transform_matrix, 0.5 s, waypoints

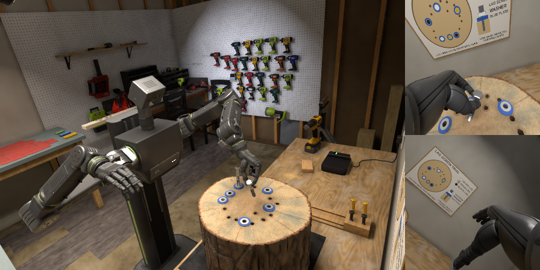R 420 -371 1190, 64 0 -77, 77 0 64, 81, tips 13 -10 103, 18 89 104, 3 90 105, -11 90 102, -24 88 86. L 594 -31 1067, 9 -40 -91, -98 -21 0, 1, tips 13 -29 104, 14 -48 105, 5 -38 53, -9 -35 47, -18 -35 43. Base. Camera 953 -665 1566, -60 70 -38, 78 61 -12
right matrix: -0.002 0.767 0.642 0.420 1.000 0.001 0.002 -0.371 0.001 0.642 -0.767 1.190; gripper: 0.081; thumb: 0.013 -0.010 0.103; index: 0.018 0.089 0.104; middle: 0.003 0.090 0.105; ring: -0.011 0.090 0.102; little: -0.024 0.088 0.086
left matrix: 0.187 -0.978 0.088 0.594 -0.891 -0.207 -0.403 -0.031 0.413 -0.004 -0.911 1.067; gripper: 0.001; thumb: 0.013 -0.029 0.104; index: 0.014 -0.048 0.105; middle: 0.005 -0.038 0.053; ring: -0.009 -0.035 0.047; little: -0.018 -0.035 0.043
base: 0.000 0.000 0.000

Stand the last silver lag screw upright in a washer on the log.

right matrix: -0.004 0.767 0.642 0.420 1.000 0.001 0.004 -0.371 0.002 0.642 -0.767 1.190
left matrix: 0.150 -0.973 0.176 0.643 -0.642 -0.231 -0.731 -0.010 0.752 -0.003 -0.659 1.083; gripper: 0.000; thumb: 0.014 -0.040 0.101; index: 0.015 -0.039 0.101
base: 0.000 0.000 0.001
